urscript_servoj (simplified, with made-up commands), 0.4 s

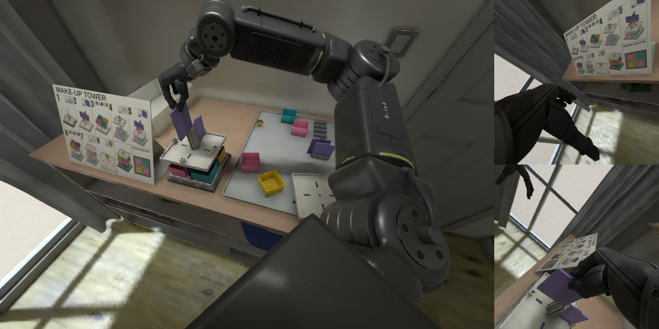R joints 112 56 -91 108 96 -59 20, 528 -147 305, 9 12 -99, 79 60 14, 0, tips 13 35 104, 21 44 106, 5 45 105, -9 36 47, -18 35 43. L joints -24 127 29 118 88 -50 57, 504 264 247, 0 0 -100, -100 0 0, 81, tips 13 10 103, 18 -89 104, 3 -90 105, -11 -90 102, -24 -88 86. Torso joints 700. Base. Head -38 49. Camera 115 -47 528, 52 -40 -76, -61 -79 0
right: servoj([1.9622, 0.9753, -1.5903, 1.8850, 1.6726, -1.0246, 0.3439])
right: rq_move(255)
right: set_thumb([0.013, 0.035, 0.104])
right: set_index([0.021, 0.044, 0.106])
right: set_middle([0.005, 0.045, 0.105])
right: set_ring([-0.009, 0.036, 0.047])
right: set_little([-0.018, 0.035, 0.043])
left: servoj([-0.4240, 2.2206, 0.5083, 2.0677, 1.5414, -0.8660, 0.9954])
left: rq_move(0)
left: set_thumb([0.013, 0.010, 0.103])
left: set_index([0.018, -0.089, 0.104])
left: set_middle([0.003, -0.090, 0.105])
left: set_ring([-0.011, -0.090, 0.102])
left: set_little([-0.024, -0.088, 0.086])
set_torso([0.700])
set_base([0.000, 0.000, 0.0000])
set_head([-0.6616, 0.8537])

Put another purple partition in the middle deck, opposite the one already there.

right: servoj([1.9295, 0.9080, -1.5777, 1.8135, 1.6962, -1.0000, 0.2805])
right: set_thumb([0.021, 0.076, 0.074])
right: set_index([0.012, 0.019, 0.091])
right: set_middle([0.003, 0.024, 0.090])
right: set_ring([-0.009, 0.036, 0.046])
left: servoj([-0.4225, 2.2191, 0.5081, 2.0688, 1.5421, -0.8665, 0.9950])
set_base([0.000, 0.000, -0.0001])
set_head([-0.6602, 0.8533])
